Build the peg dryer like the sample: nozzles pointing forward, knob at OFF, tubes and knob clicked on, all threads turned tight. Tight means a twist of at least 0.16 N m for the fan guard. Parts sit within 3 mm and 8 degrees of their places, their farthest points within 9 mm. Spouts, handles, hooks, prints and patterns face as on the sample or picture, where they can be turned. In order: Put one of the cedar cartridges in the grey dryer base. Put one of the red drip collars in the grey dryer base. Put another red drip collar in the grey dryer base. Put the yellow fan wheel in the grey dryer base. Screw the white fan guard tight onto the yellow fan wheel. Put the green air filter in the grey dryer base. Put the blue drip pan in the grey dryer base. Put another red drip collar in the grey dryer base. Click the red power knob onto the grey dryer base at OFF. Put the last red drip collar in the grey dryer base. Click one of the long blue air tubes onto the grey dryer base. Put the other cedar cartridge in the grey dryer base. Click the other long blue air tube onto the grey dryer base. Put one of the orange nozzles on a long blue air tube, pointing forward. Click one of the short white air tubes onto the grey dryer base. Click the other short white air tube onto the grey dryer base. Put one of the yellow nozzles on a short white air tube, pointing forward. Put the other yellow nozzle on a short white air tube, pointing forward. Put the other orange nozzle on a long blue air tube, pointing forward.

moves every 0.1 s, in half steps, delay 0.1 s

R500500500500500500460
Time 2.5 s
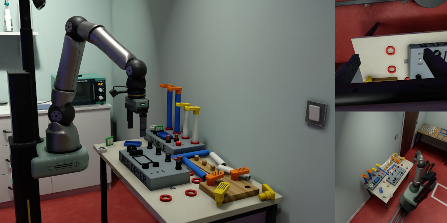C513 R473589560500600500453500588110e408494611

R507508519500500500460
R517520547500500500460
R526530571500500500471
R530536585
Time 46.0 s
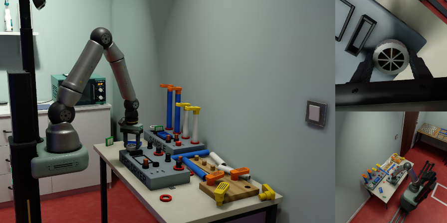C513 R456644673500600500412500548058e424505647

R498502499500604500500
R498502499500606500500
R497502501500606500500
R497502501500606500500
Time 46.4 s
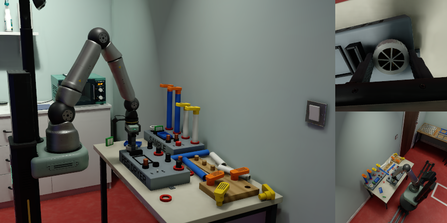C513 R456644673500600500474500597058e420505652

R497502501500606500500
R498502499500604500500
R498502499500606500500
R497502501500606500500
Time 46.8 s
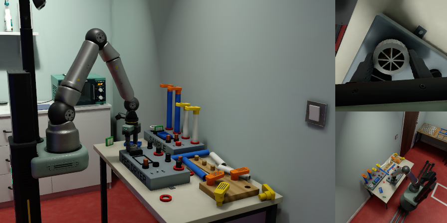C513 R456644673500600500552500586058e416506658

R497504501500606500500
R497504501500606500500
R497504501500606500500
R497504501500604500500
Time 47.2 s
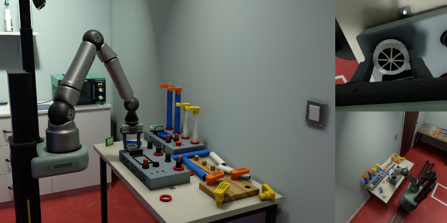C513 R456645673500600500598500522058e411507665

R497504501500604500500
R497504501500606500500
R497504501500606500500
R497504501500602500500e470526543
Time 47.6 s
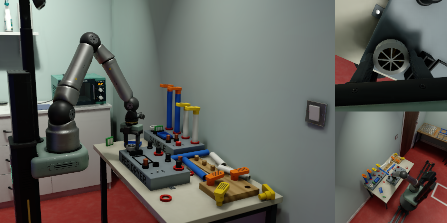C513 R456645673500600500583500445058e406510672

R497504501498586499500
R499504502498564499500e477522533
R498502499500538500500
R496502499500516500500
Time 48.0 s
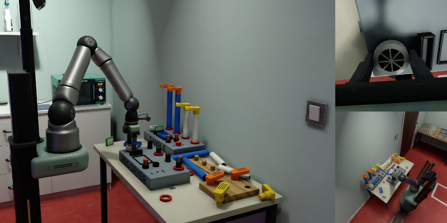C513 R456645673500600500542500409059e400515679

hold
R497502501
R497502501499502502512
hold
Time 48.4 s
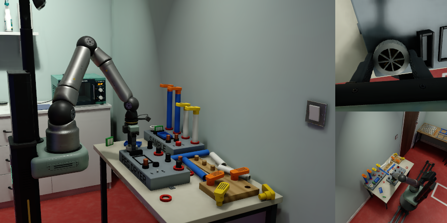C513 R456645673500600500539500408071e400515680

hold
hold
R500496500500498500500
R496470505500494500500
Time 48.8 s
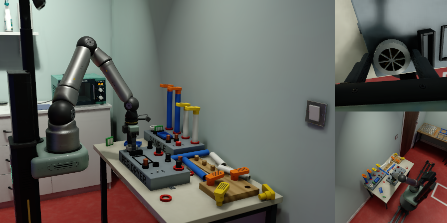C513 R456645673500600500538500408070e400515680

R489444515500490500500
R470448543500482500500
R454470572500474500500
R446488586500470500500
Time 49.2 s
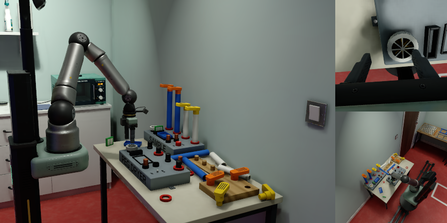C513 R451635680500600500548500412070e392510675

R444496585500470500462
R444502585499470502500
R443506587499470502500
R443508587500470500500e460518519
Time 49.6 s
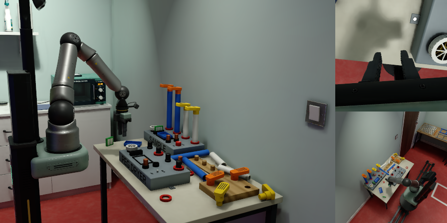C513 R439635699500600499567500425032e381511676

R444506585502470501500e460520519
R444508585502470501500e467520519
R446510586502470501500
R444512585500470500500
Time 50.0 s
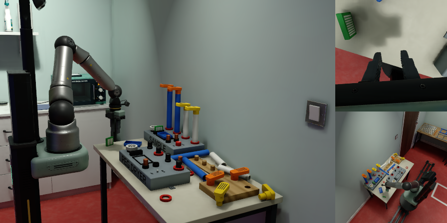C513 R425637720500600500584500445032e371516682

R446516584500470500500
R452528573502472501500
R461534557502468501500
R479524533502440501500
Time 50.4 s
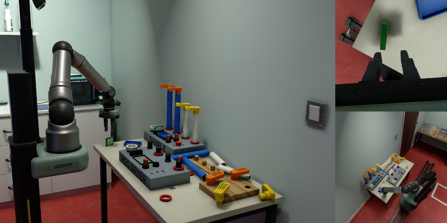C513 R415641735500600499593500463032e368522687

R494508511502410501500
R502500501502396501500
R500500500500392500500
R500500500500394500500
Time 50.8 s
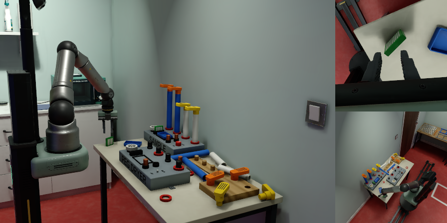C513 R414644738500600500592500539032e375521687

R502498501500394500500
R501498498500392500500
R500500500499392502500
R500500500499392502500
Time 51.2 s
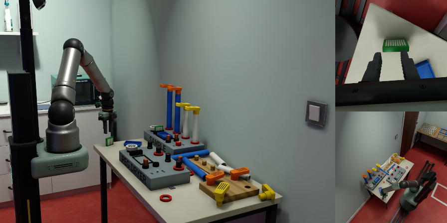C513 R414643738500600500544500590032e382518685

R500500500500392500500
R500500500500394500500
R500500500500394500500e532496491
R500500500500392500500
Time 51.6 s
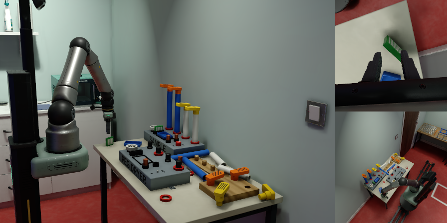C513 R414643738500600500464500593032e391516683

R501500498499400502500
R502500501499438502500
hold
R498500499500498500500
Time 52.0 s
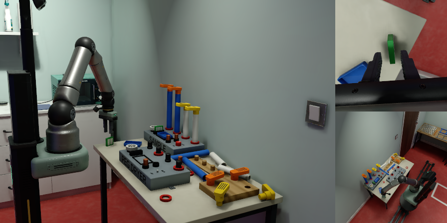C513 R414643738500600500419500558032e397516681

hold
R500506500
R506534506
R511562512
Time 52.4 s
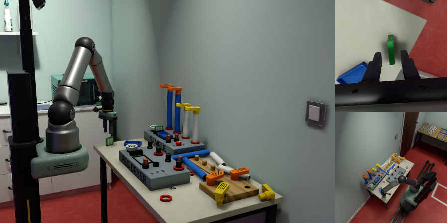C513 R414646738500600500419500558032e398518683

R507562511
R501542504503500499500
R500520500
hold
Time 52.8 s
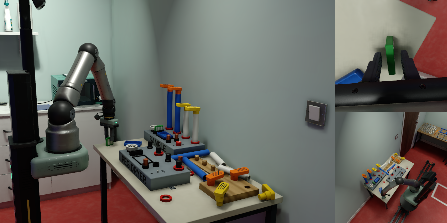C513 R415656739500600500419500558032e400524688

R500500500
R500500500500500500477
hold
hold
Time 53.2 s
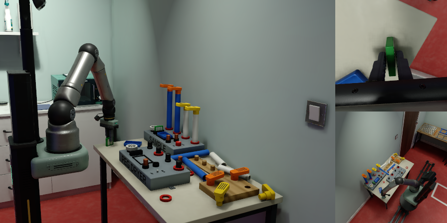C513 R415656739500600500419500558011e400524689

hold
hold
R500500500500500500497
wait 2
R501466490500504500500
R503434478500506500500
R505426451500508500500
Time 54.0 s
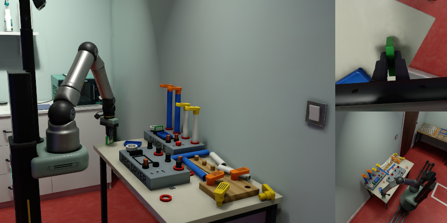C513 R415651738500600500420500560011e399522687

R510434428500512500500
R513440412500514500500
R512448407499514502500
R513454406497512501500
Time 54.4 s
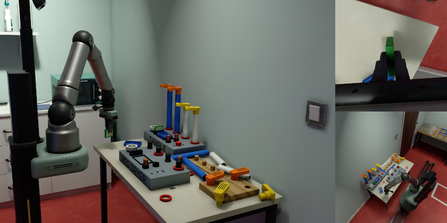C513 R418637722500600501425499567011e398508672

R517456405498512499500
R524460405498514499500
R532466405500514500500
R543472409500512500500
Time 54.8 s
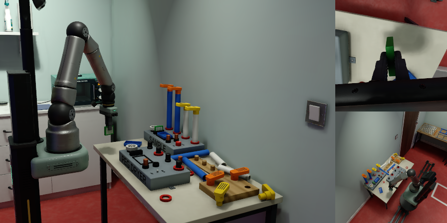C513 R423627698500600501433499575011e396497649

R551478411498512499500
R562488417497512501500
R571494422497512501500
R579502428498514499500
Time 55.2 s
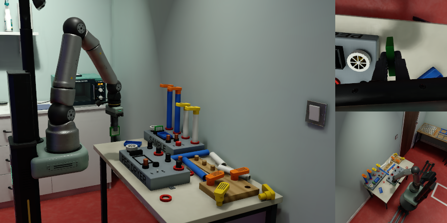C513 R434624682499600500440499580011e397494640

R582508433501514498500
R584514438500512500500
R584520440498512499500
R575532448498512499500e550518528
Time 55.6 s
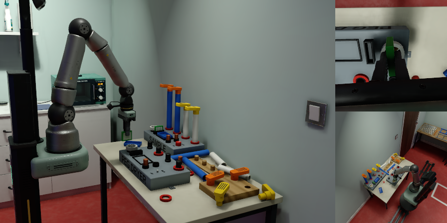C513 R452626667499600500448499585011e403495639

R559538458500512500500e552520529
R533526475
R511508491
hold
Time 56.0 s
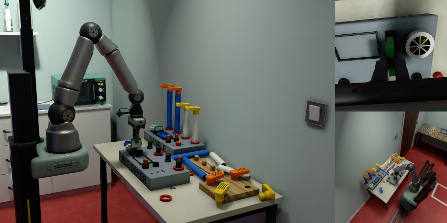C513 R463632659499600500454499589011e413499643

R499500502499500497500
hold
hold
R502512501499500502500
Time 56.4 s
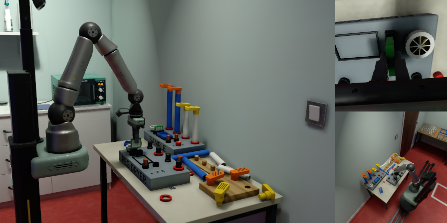C513 R463632660500600500453500589011e413499644

R502524501
R501526503499500502500
R498522499
R500524500
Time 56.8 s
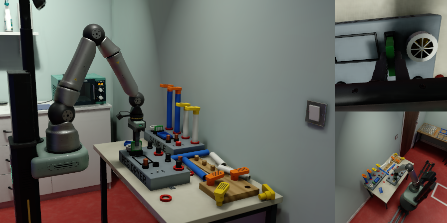C513 R463636660499600499453500588011e416501646

R500528500
R500518500
hold
R500500500
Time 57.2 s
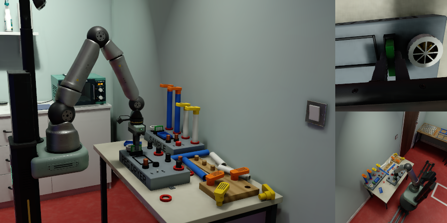C513 R463641660499600499453500589011e420503648

hold
R500500500500500500512
hold
hold
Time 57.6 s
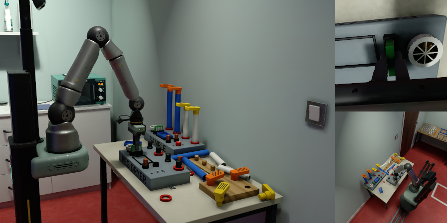C513 R463641660499600499453500589023e420503648

hold
R500494500
R499468502500502500500
R499442510500504500500
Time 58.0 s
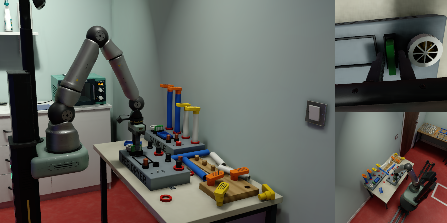C513 R463640660499600499454500589023e420503648

R493448542500510500500
R486470577500518500540
R483492595500520500540
R482506597500520500538
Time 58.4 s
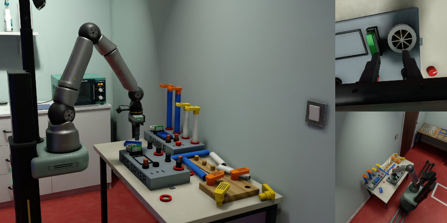C513 R461630672499600500463500593053e411500647

R484514598500520500500
R482518597500520500500
R480518596502520501500
R482518597502520501500
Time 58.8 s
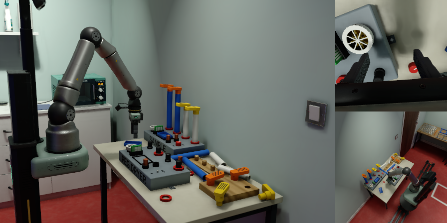C513 R457633693499600499477500597076e410504659

R483518595501520498500
R482520597501520498500e482536564
R482520597502520501500e482540564
R483520595502520501500e484542558
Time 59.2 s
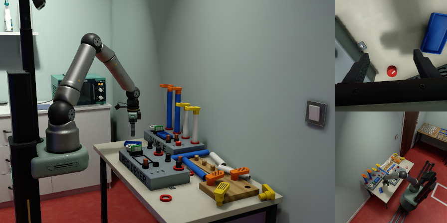C513 R452638717499600500495500600076e406514676

R483524593500520500500e486544557
R484528591501520498500
R485538581503520499500
R488542563502516501500
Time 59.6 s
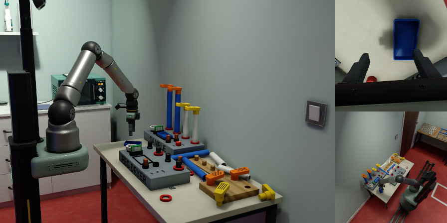C513 R449645737500600500510500599076e403524688

R495528536500510500500
hold
hold
hold
